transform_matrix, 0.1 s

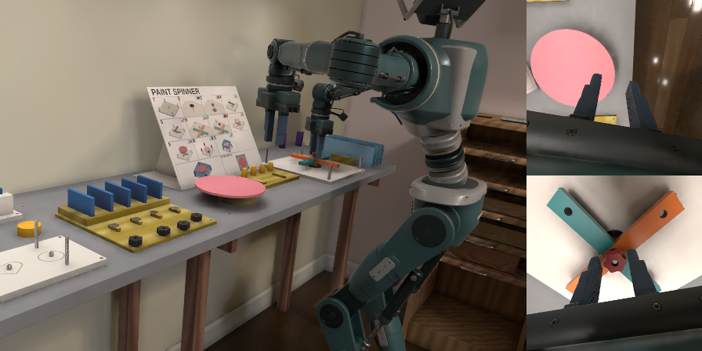R 411 -97 61, 0 0 -100, -87 50 0, 33. L 284 379 178, 0 -1 -100, -97 26 0, 32. Base. Camera -350 1370 389, 53 -81 -25, -81 -57 10
right matrix: -0.500 -0.866 -0.003 0.411 -0.866 0.500 -0.002 -0.097 0.003 0.002 -1.000 0.061; gripper: 0.033
left matrix: -0.257 -0.966 0.000 0.284 -0.966 0.257 -0.006 0.379 0.006 -0.002 -1.000 0.178; gripper: 0.032
base: 0.000 0.000 0.000

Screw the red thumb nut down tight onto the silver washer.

right matrix: -0.507 -0.862 -0.003 0.411 -0.862 0.507 -0.002 -0.097 0.003 0.002 -1.000 0.061; gripper: 0.021
